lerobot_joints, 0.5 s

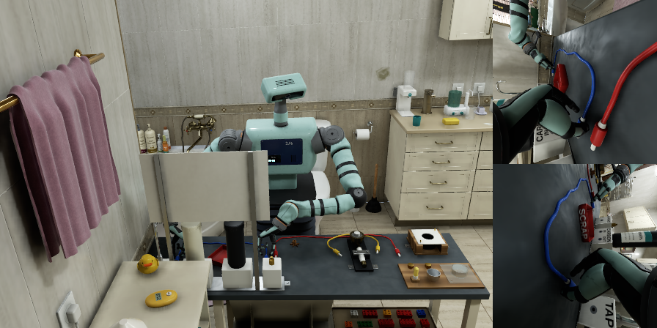R joints -4 53 8 97 102 -64 -75, 429 -449 20, 52 -18 -84, 34 94 1, 13, tips 13 21 104, 13 57 105, 6 37 62. L joints 54 26 -71 101 46 -54 -1, 430 -79 19, 54 -4 -84, 8 100 0, 13, tips 13 -21 104, 13 -57 105, 6 -37 62. Torso joints 303. Base. Camera 1912 -23 1089, -91 -7 -41, -5 100 -5
{"right_j1.pos": -4.1, "right_j2.pos": 52.7, "right_j3.pos": 8.0, "right_j4.pos": 96.5, "right_j5.pos": 102.4, "right_j6.pos": -63.8, "right_j7.pos": -75.0, "right_grip.pos": 16, "right_thumb_x.pos": 13.0, "right_thumb_y.pos": 21.2, "right_thumb_z.pos": 104.5, "right_index_x.pos": 13.3, "right_index_y.pos": 57.4, "right_index_z.pos": 105.3, "right_middle_x.pos": 5.7, "right_middle_y.pos": 36.8, "right_middle_z.pos": 62.4, "left_j1.pos": 53.8, "left_j2.pos": 25.6, "left_j3.pos": -70.5, "left_j4.pos": 101.0, "left_j5.pos": 46.0, "left_j6.pos": -54.0, "left_j7.pos": -0.7, "left_grip.pos": 16, "left_thumb_x.pos": 13.0, "left_thumb_y.pos": -21.2, "left_thumb_z.pos": 104.5, "left_index_x.pos": 13.2, "left_index_y.pos": -57.4, "left_index_z.pos": 105.3, "left_middle_x.pos": 5.7, "left_middle_y.pos": -36.7, "left_middle_z.pos": 62.4, "t1.pos": 303.2, "forward.pos": 0.0, "left.pos": 0.0, "turn_left.pos": 0.0}

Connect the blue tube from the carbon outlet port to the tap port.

{"right_j1.pos": -4.0, "right_j2.pos": 51.9, "right_j3.pos": 7.6, "right_j4.pos": 95.7, "right_j5.pos": 101.9, "right_j6.pos": -63.4, "right_j7.pos": -76.0, "right_grip.pos": 9, "right_thumb_x.pos": 13.0, "right_thumb_y.pos": 26.2, "right_thumb_z.pos": 104.5, "right_index_x.pos": 13.2, "right_index_y.pos": 52.4, "right_index_z.pos": 105.3, "right_middle_x.pos": 5.7, "right_middle_y.pos": 36.8, "right_middle_z.pos": 62.5, "left_j1.pos": 53.2, "left_j2.pos": 25.3, "left_j3.pos": -70.9, "left_j4.pos": 100.0, "left_j5.pos": 44.9, "left_j6.pos": -52.8, "left_j7.pos": -1.3, "left_grip.pos": 9, "left_thumb_x.pos": 12.4, "left_thumb_y.pos": -26.2, "left_thumb_z.pos": 104.4, "left_index_x.pos": 12.5, "left_index_y.pos": -52.4, "left_index_z.pos": 105.3, "left_middle_x.pos": 5.7, "left_middle_y.pos": -36.7, "left_middle_z.pos": 62.5, "t1.pos": 303.2, "forward.pos": 0.1, "left.pos": 0.0, "turn_left.pos": 0.0}
